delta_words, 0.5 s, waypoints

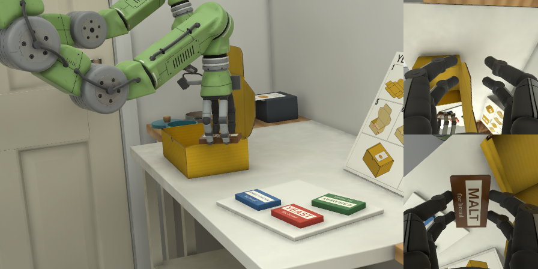R 20 354 1490, 1 100 -1, 21 0 98, 50, tips 19 -32 146, 18 33 146, -18 33 146, -18 -33 146. L -18 246 1888, 26 96 -9, 92 -22 33, 39, tips 19 28 146, 18 -27 146, -18 -27 146, -18 28 146. Base. Camera 467, -2 23 97, 100 7 0

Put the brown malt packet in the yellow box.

R left 56 down 5 away 203 ccw 28 tipleft 1 close 15t500509498i500488497m500486498r500514497 L right 2 down 1 away 1 open 1t500500500i500500500m500499500r500499500 B500500500
